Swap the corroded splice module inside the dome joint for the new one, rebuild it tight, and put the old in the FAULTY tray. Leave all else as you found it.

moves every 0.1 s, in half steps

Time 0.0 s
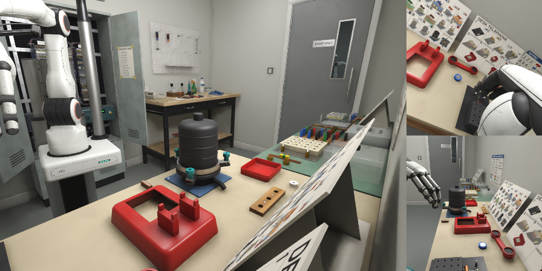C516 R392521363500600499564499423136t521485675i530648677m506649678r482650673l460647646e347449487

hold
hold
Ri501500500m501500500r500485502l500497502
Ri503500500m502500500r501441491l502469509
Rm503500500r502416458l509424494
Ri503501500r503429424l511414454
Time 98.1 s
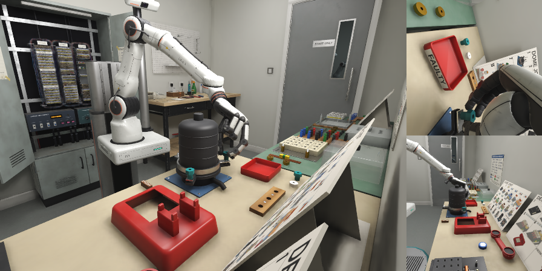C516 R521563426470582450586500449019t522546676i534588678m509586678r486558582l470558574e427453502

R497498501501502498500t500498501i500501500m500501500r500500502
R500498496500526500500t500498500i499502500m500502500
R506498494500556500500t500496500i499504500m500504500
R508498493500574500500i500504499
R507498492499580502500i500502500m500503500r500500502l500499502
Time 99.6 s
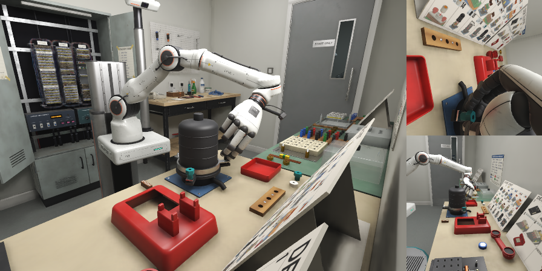C516 R522564425444582510483500401018t522547676i534586678m509587678r486557590l470556581e466483488

R495498509500442500500r500500496l501501496
R493496512500428500500m499493498r500501496
R492498511501424498500r500501496l501501497
R490498510499420497500r500501496l500501497
R488498509500420496500
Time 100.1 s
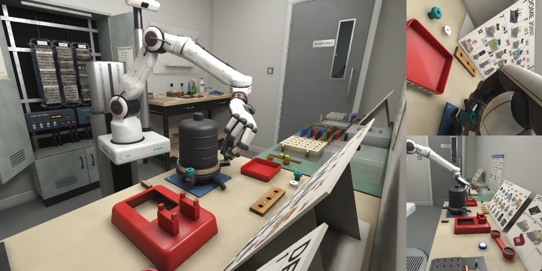C516 R522564426449581471550500413018t523547676i534586678m508586678r486558584l470558576e448464498

R486498508502418496500t499513496r500501496l500501497
R485498506502420496500
R488498505501440498500t499507498i499496499m500497499r500500499l500500499
R489498503501470498500t500501500i500501500m500501500r500499502l500499502
Rt500499500
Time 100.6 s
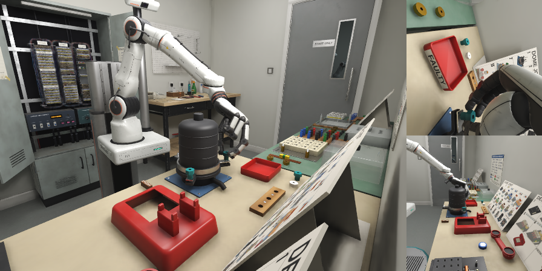C516 R521563426470582450586500449020t523547676i534588678m508587678r486557582l469558575e428453503

Rt500498500i500501499m500501499
R500500496501520498500t500497500i500501500m500501500
R504498493500550500500t500497500i500502500m500502500
R507498492499570502500i500502500m500502500
R508498493499578502500
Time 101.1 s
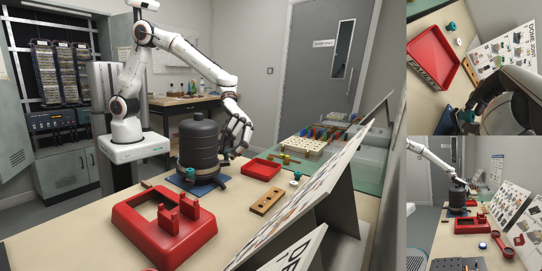C516 R521563426455582466560500420026t523543676i534591678m508590678r486557583l469557576e438457500

R507498492499582502500t500499500m500502500r500500503l501500502
R504498493499582502500t499501501i500498500m501497500r499500510l501498509
R501498489499580502500t499503501i500496500m501495500
R501500489498574504500t499504500i500496500
R500500491500568504500t499505500i500496500m500495500r500500502
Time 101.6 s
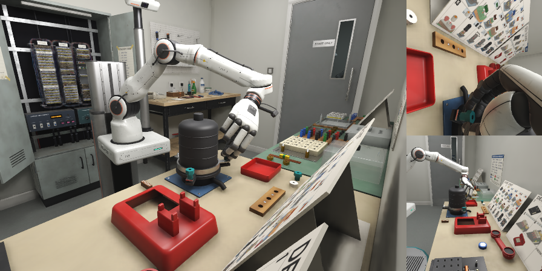C516 R522563425444583505491500400021t521545677i534588678m509587678r486557593l470555584e461476491

R497500496501544503500t500501500i499500500m500499500
Rt501506498i499498499m499497498r500500499l500500499
Rt503512497i499496499m499494497r500500496l501500496
R497498501499494502500t502515496i499493498m499492497
R498498504500472500500t502513496i499492498m500492497r500500496l501501496
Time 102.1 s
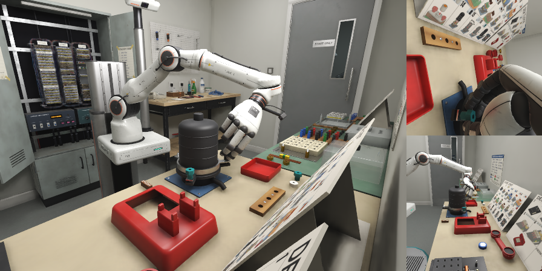C516 R522564426443582510482500402018t521547676i534588678m508585678r486557590l470555581e466483487

R496498507500446500500t502514496i499491498m500492497r500500496l501501496
R495496509498432499500i499492498r500501496
R494496511499424497500t501514496r500501496l501501497
R493498510501422498500r500501496l500501497
R490498510502418496500
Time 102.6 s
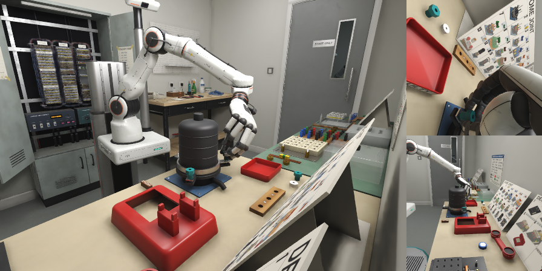C516 R522563426448581473547501412017t522547676i534587678m509585678r486558584l470557576e449464497

R488498509500418496500r500501496l500501497
R487498507500420496500
R488498505502434496500t500508498i499495499m500496499r500501499
R491498504504462497500t500501500i500499500m500499500r500500502l500499501
Rt500499500i500501500m500501500r500499502l500499502
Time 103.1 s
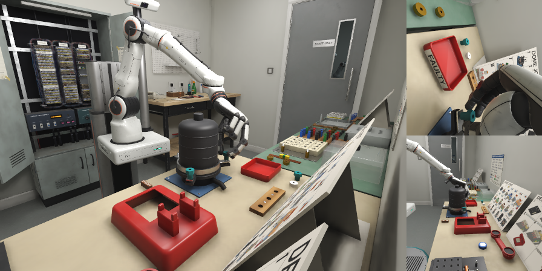C516 R521563426471582451586500449019t522547677i534589679m509586679r486558582l469558574e427453503

Rt500498500i500501499m500501499
Rt500498499i500502499m500502499
Rt500497500i500502500m500502500
Rt500496500i500504500m500504500
R499498497498512499500i500502500
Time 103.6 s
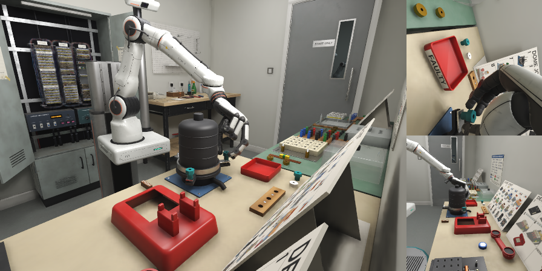C516 R521563426470582451585500448027t522542676i534592678m509590678r486557583l469557575e427453503

R503498495498542499500m500503500r500500501l501500501
R508498493500566500500r500501505l501498503
R508498493499578502500r500500506l501497504
R507498492498582504500r500498505l501497504
R505498491499584502500m500498499r499499507l500500507
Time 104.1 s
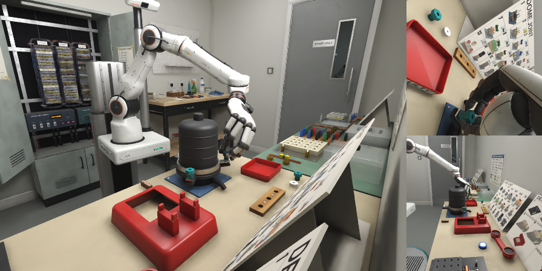C516 R522563426448583479537500407030t522541676i534593678m509592678r487556589l470554580e446462498

R503500490499580502500t500504500i500495500m500494499r499500505
R500500491500574504500m500495500
R499500493501574503500i500495500m500496500
R499500493499554502500t500503500i500495500m500496500
Rt500503500i499500500m500500499
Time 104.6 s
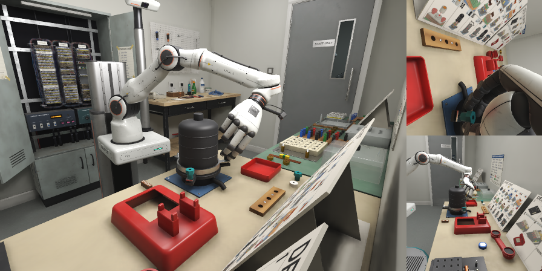C516 R522563425445583512479500402020t521545677i534587678m509587678r486557594l469555585e466482488

Rt500502499i499499499m500498499l501500499
Rt501508498i499497499m500496498r500501497l501501497
R495498504502480501500t501511497i499494498m500493498r500500496l501501496
R496498507502452501500t501508498r500500496l501501496
R494498511500434500500t500508498r500500496l501501496
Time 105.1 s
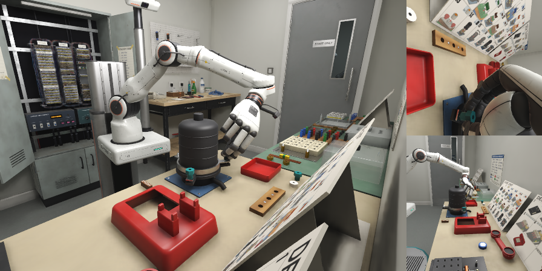C516 R522563426442581500501501400018t523546676i534586677m509586678r486557590l470556580e463478490

R493498512499426497500t499510497r500500496
R492498511500422496500t500512496i499494498m499493497r500501496l500501497
R490498510500418496500r500501496l500501497
R488498509502418496500r500501496l500501497
R486498508502420496500i499495499r500501496l500501497
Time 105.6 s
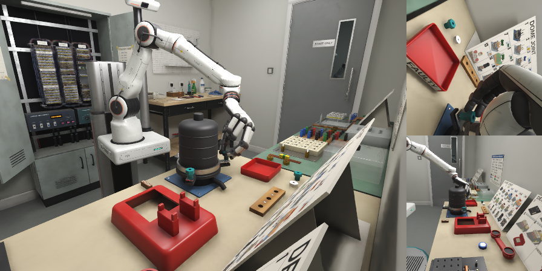C516 R522563426457581461568501427018t522547676i534586677m508586678r486558584l469558575e440459500

R487498507502426496500t500509498i499496499m500495498
R490500506502452496500t500503499i500499499m500498499r500500501l500500501
R492500502502482496500t500499500i500500499m500501500r500499503
R496500500501498498500t500498500i500501500m500501500
R496498498503504499500t500498500i500501500m500502500r500500501
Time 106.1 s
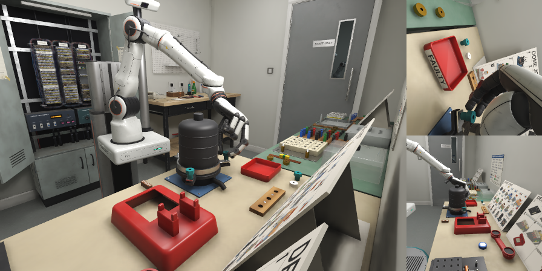C516 R521563426471582451586500449022t522545676i534588677m508588678r486557585l469558576e427453503

R497498496514514496500t500498500i500502500m500502500
R498496492527522492500t499501501i500502501m501500500r500500509l501497509
R498494487539526487500t499503501i500503501m501500500
R496492486545526484500
R497492489538520484500t500505500
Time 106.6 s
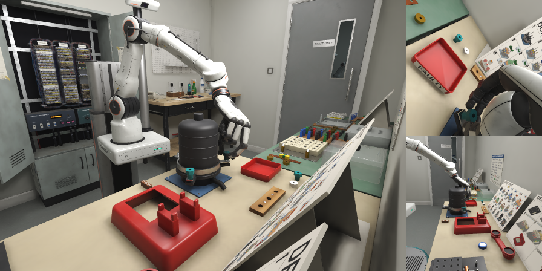C516 R521564426471594480576509435023t521546677i534591678m509589678r486557593l470555585e428454499

R498494495522510489500t500506500
Rt500504499i500498500m499498500l500500499
Rt501509497i499495499m499495499r500500497l500501497
R497498501500490500500t502515495i499492498m499493498r500500496l501501496
R496496503500468500500t502515495m500494497r500500496l501501496
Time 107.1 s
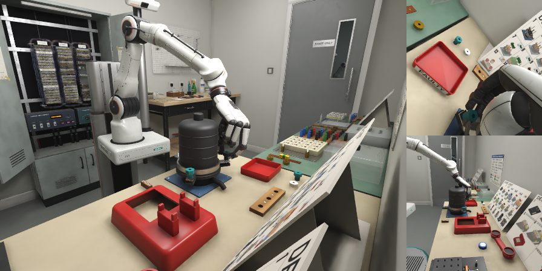C516 R521564426475596489577513438018t521548677i533588678m508587678r486558590l470556581e427454497

R496496503500452500500t501516495i499494498m500493497r500500496l501501496
R498496504501452498500r499500496
R499496502501456498500i499493498m500494498r499500496l501501497
R496496503501458498500t498515495r500501496l500501497
R497496501501468498500m500496498r500501496l500501497
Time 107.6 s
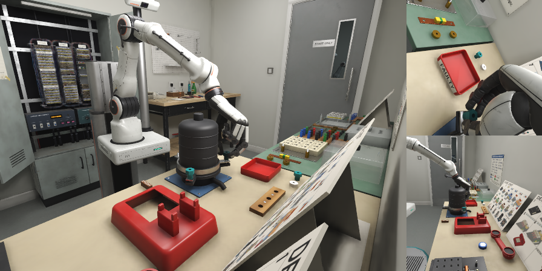C516 R521563425481596480595513472017t524549676i533589678m508585677r486558585l470557577e423453497

hold
R500496500501496498500t496514496r500501496l500501497
hold
Rt495514496r500502498l500501498
hold
R500492500t495520493i499490497m500494497r499502499
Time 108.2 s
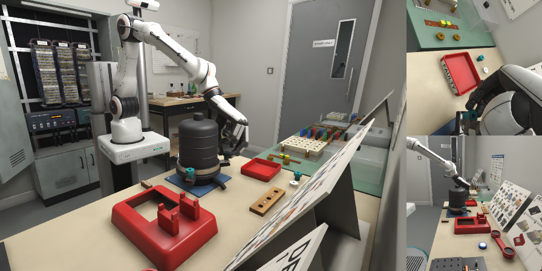C516 R521563425483596479597512478017t524549677i534589678m508585677r486560580l469559573e423453497

R500484500t495521493m500493497
R502474501i498489497
R502464501m500492497
R500466500
Rt501519493m500489495
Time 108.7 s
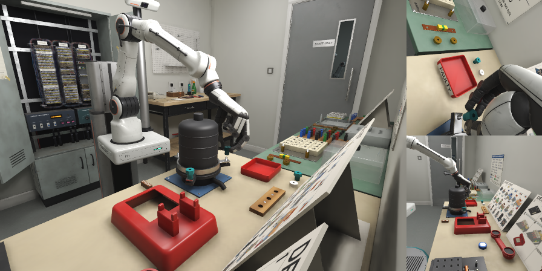C516 R521558425484596479597511478015t518551676i534587678m508587678r486561580l469559572e421452498

R497500501
hold
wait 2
Rt502519494
hold
hold
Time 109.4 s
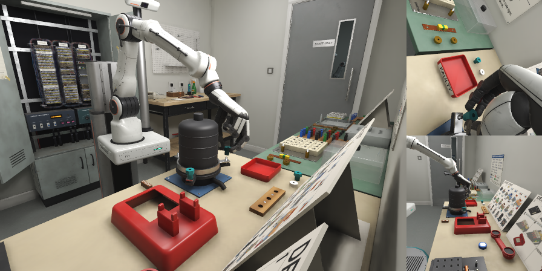C516 R521558426483596479597512478015t519551676i534588678m508587678r486561580l469559572e421452498

R503484495500502500500
R510472482500504500500
R520472459501510498500
R530486437501514498500
R534498409502522496500
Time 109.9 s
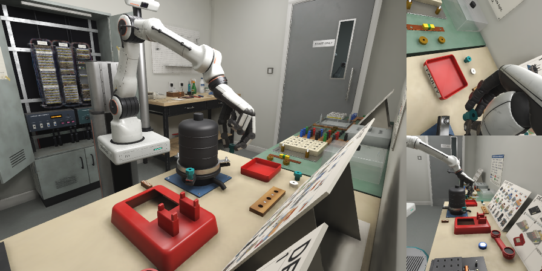C516 R525554417483597481595512472015t519551676i534588678m508587677r486561580l469559572e426454494

R531506389500528496500
R518512382500532496500
R504516379499536493500t503519494
R489522382498536492500
R475528382497536494500
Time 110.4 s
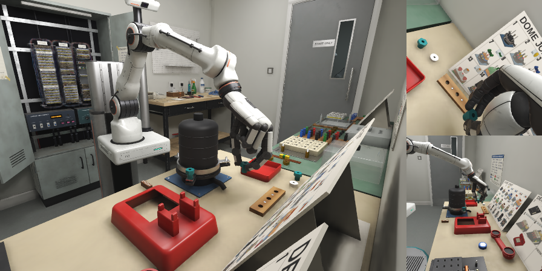C516 R529558386482598489583509444015t521551676i534588678m508587677r486561580l469559572e438465477

R463534391497534494500
R452540399495532493500
R452542417494528494500
R456542438496520495500
R466540459496514498500
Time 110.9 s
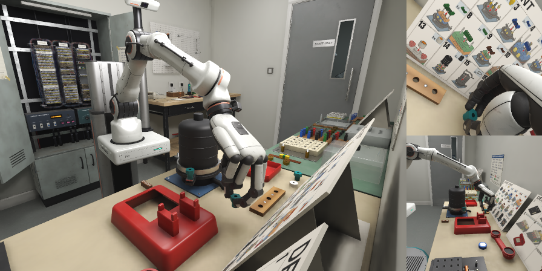C516 R519569362484598493565505424015t521551676i534588678m508587677r486561580l469559572e440473465

R473538474496510498500t501518494i498489496
R485532490
R492528498497502501500
R497522501
R499518502
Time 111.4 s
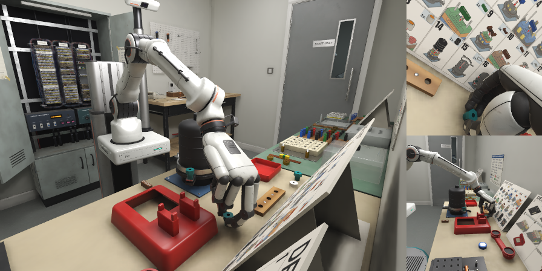C516 R515578358484598493561504421015t521550676i534587677m509587677r486561580l469559572e441476462

R497508501
hold
hold
R497500501
Rt501514496i498492498m500492497
Rt500505499i499497499m500497499
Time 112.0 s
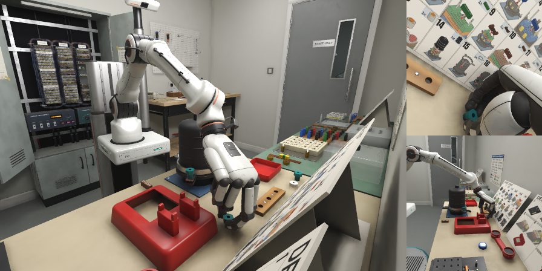C516 R515579358484598492561504421015t521550676i534588678m509587677r486561580l469559572e441476462

Rt500499500i500501500m500501500
Rt500499500i500501500
Rt500498500i500502500m500502500
Rt500498500i500502500m500502500
Rt500494500i500505500m500505500r500499502l500499502
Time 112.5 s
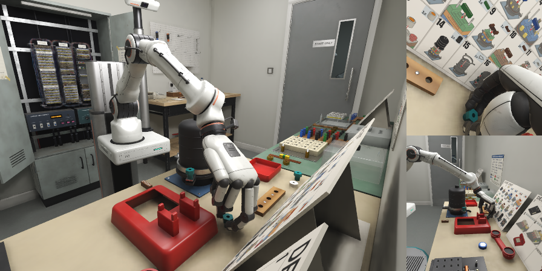C516 R515579358484598492561504421022t520547676i534591678m508589677r486561580l469559572e441476462

Rt501493500i500505500m500506500r500498506l500500504
R499496502i500503500m500503500r500498505l501497507
Ri499500500r500498509l501499504
R499494502i499498500l501498506
R497478501r500499507l501499505
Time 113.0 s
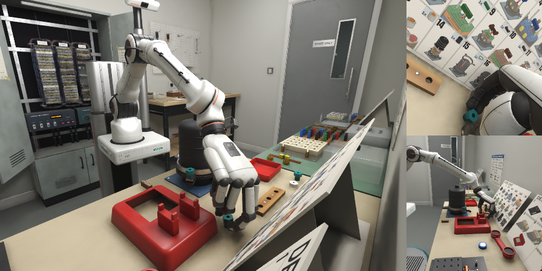C516 R515578358484598492561504421031t521541676i533593678m508593677r486557591l469557581e441476462

R496458503501500498500t500498500i500500501m501501500r500500503l501498504
R485440515503496495500i500501500r500500502l500500502
R472432530507492490500r500500501l500500501
R455432549513486484500m500500501
R444436561518482480500l501500501
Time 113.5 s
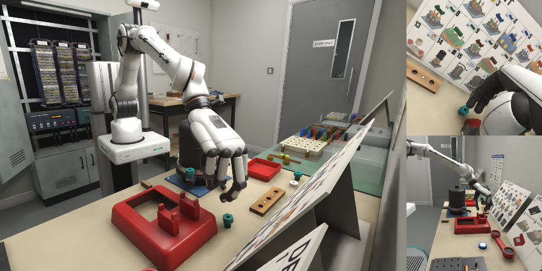C516 R509563366493600497567503426034t521539676i533594678m509594678r486557594l469556584e432467469

R435442569521478477500
R432446575524476477500
R434462576524478477500
R434478576522478480500
R445504563519482485500
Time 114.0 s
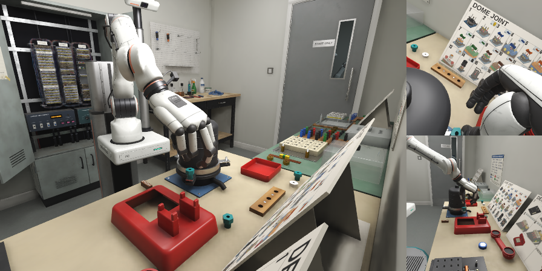C516 R492552387512598514582499442034t521539676i533594678m509594678r486557594l470556585e416456480

R465530543516488491500
R481538522514492496500
R493522508508496498500
hold
hold
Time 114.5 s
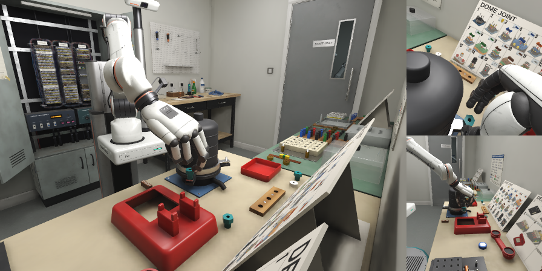C516 R489558391515596522584500446034t521539676i533594678m509594678r486557594l470556585e414456479

hold
R497510501t500501500m500498499
R496522500t501506499i500498500m500496499r500500498l500500498
R496526500t500501500i500501500m500498499r500500499l500499500
R497522501t500506499i500497500m500497499r500500498l500500498
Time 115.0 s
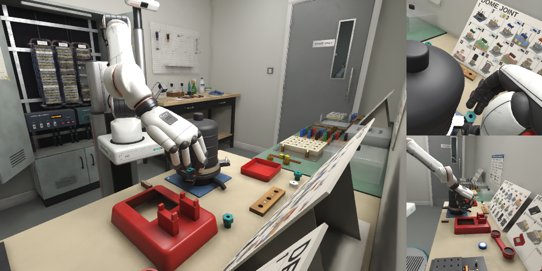C516 R489562391514596522584500446028t522542676i533593678m509591677r486557593l470556584e415457477

R499514502t500501501i500497501m500496501r500500501l500500501
R499506502t500502501
R499500502499500502500t500502501i500495500m500496501
Rt500504500i500493500m500499500
Rt500505500i500498500
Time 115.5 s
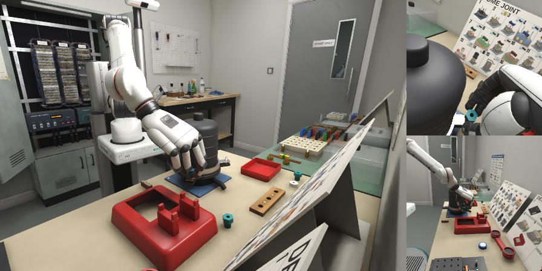C516 R489564391514597522584500446020t522546677i534588679m509587678r486557594l469556584e415457476

R496498503500494500500t500505500i500499499
R499498502500466500500t500506498i499493498m500495498
R503498499501436498500t501515495i498486496m499489496r500501496l501500497
R504498497501422498500t502523491i497482495m499485494r500500496l501501496
R503498499501420498500t502526490i497483494m499486494r500500496
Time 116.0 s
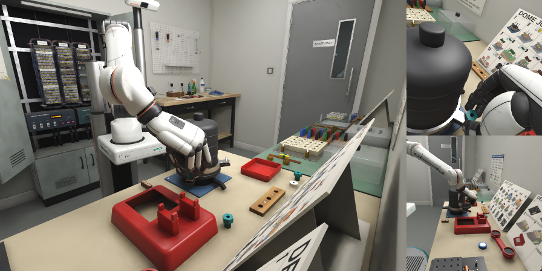C516 R489564391502597525600500491015t522549676i534586678m509585678r486557590l470556581e419464465

R503498499503422499500t502527490i497483494r500500496l501501496
R503496499504428500500r500500496
R502496501502454501500r500501496l501501497
Rr500501496l500501497
hold
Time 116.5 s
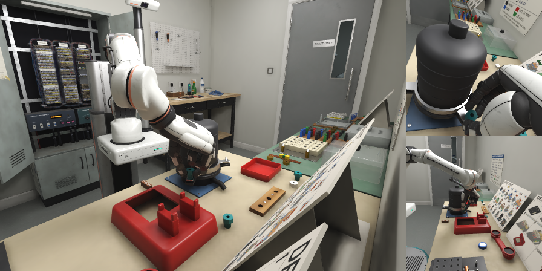C516 R490565390491597524594500533015t522549676i534586678m508585677r486558584l470558576e426478452

Rr499501496l500501497
Rt501520493i498488496m500490496r500501498
Rt500507498i499496499m500497499r500500501l501500500
Rt500499500i500501500m500501500l500499502
Rt500499500i500501500m500501500
Rt500498500i500501500m500501500
Rt500498500i500501500m500502500
Rt500495500i499505499m500505499r500500502l501500501
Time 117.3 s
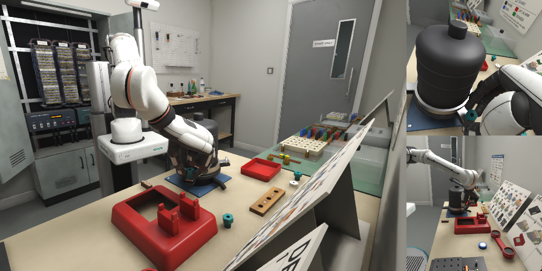C516 R489564390491597524595500533020t522547676i534589679m508587678r486558584l469558576e426478452

Rm500506499r500499505l500500502
Rt499496500i499503499m501505500r500499506l500500504
Rm501501501r500499506l500500504
R499500502500506500500i500499500r500500503
R496500503500536500500r500500503l500500502
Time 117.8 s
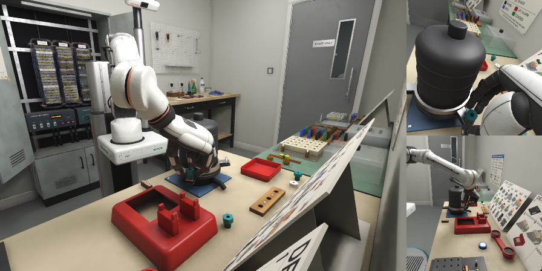C516 R489564390492597524595500531030t522542676i533593678m509593678r486557591l469557581e426477452

R494498503500568500500l500499502
R491496504498584499500
R491498504498590499500
R493498505497590501500t500502500i500498500m500497499r499500501l501499502
R493498505497584501500t500504500i500496500m500494499
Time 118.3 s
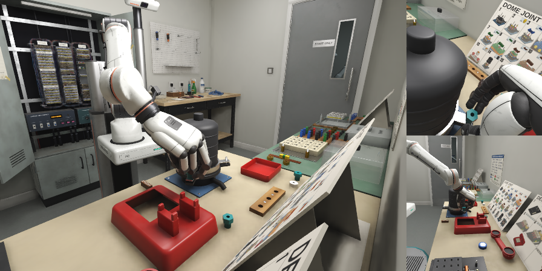C516 R489565391510596525591501459029t521542676i533592678m509592678r486557593l469556583e416460471

R494498506496574500500m500495500
R494498506496568500500t500503500i500496500m500496500
R495496504496546503500t500503500i500501500m500501500
Rt500503500
Rt500503500
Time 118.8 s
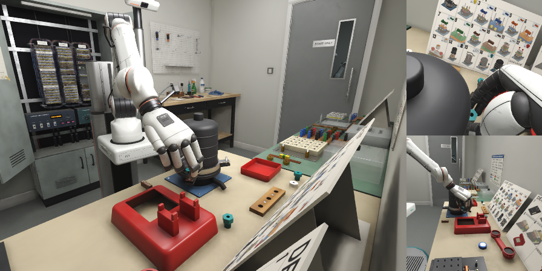C516 R489564391521596516561500420022t522546676i533590678m509589678r486557594l470556584e413453486

Rt500502499i500497499m500497499r500500499
R499498502500478500500t500508498i500494499m499494499r500501496l501500497
R501498498500452500500t501513496i499492498m499492497r500500496
R502500496501438498500r500500496l501501496
R502498496501428498500t501513496i499493498m500493497r500500496l501501496
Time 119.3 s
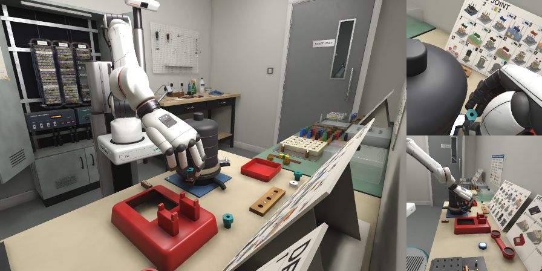C516 R489564391514597521581501441018t522548676i534588678m508587677r486557590l470556581e415456478

R504498497501418498500r500500496
R505498498504412497500r500501496l500501497
R504498500504410497500t500512496r500501496l500501497
R504498500503412499500
R504498502503430499500t500506498i499497499m500497499r500500499
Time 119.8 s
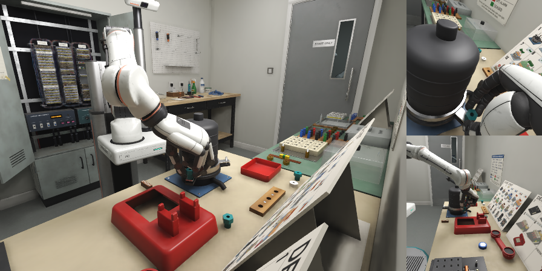C516 R489565390495597524598500519017t522548676i534587678m509587677r486558584l469558576e424473456

R501498503504466500500t501500500i500499500m500499500r500499502l500499502
Rt500499500i500501500m500501500
Rt500498500i500502500m500501500r500500502
R496498503500522500500t500498500i500502500m500502500
R495500502500558500500t501498500i500503500m500502500
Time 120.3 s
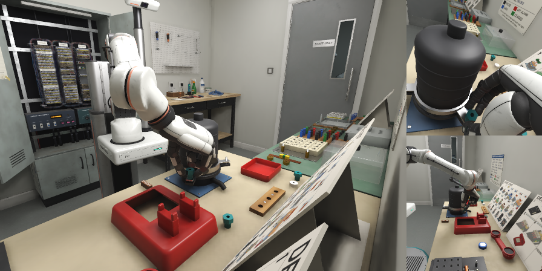C516 R489565390493597525596500528022t522546676i534590678m509589678r486557587l469557578e425476453

R492498502500582500500i500501500m500502499
R491496504498590499500t500497500r500500501l501500501
R493496505497594501500t499498500i500501500m501500500r500500506l501499506
R493498505497588501500t499503501i500496501m500497501r500500507l501499507
R494498506497578501500t499503501
